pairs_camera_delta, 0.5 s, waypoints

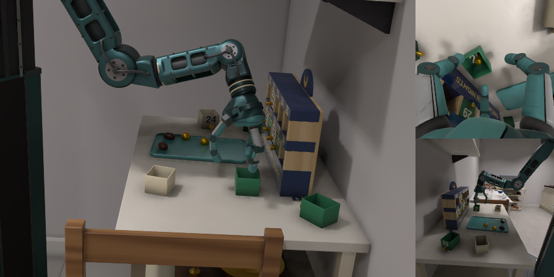R 76 47 1324, -7 93 35, -52 -33 79, 85, tips 0 -51 153, 44 25 153, -44 26 153. Base. Camera 583, 7 -93 -35

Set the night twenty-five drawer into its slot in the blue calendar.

position x=-6 y=+37 z=+13 rotation rx=-0.1 ry=+1.1 rz=+0.5 grip=+1 thumb thumb_x=+0 thumb_y=+0 thumb_z=+0 index index_x=+0 index_y=+0 index_z=+0 middle middle_x=+0 middle_y=+0 middle_z=+0 | base forward=+0 left=+0 turn_left=+0.0
